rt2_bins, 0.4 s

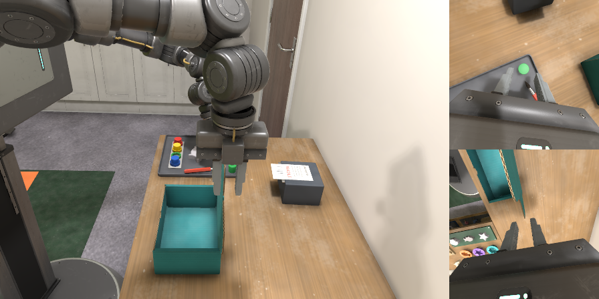R 658 -147 276, 0 0 -100, 96 27 0, 26. L 577 283 64, 47 -18 -87, -36 -93 0, 44. Base. Camera 738 -607 644, -16 83 -53, 97 22 5

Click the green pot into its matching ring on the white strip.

0 128 128 128 128 128 128 194 139 124 108 128 128 128 152 128 128 128
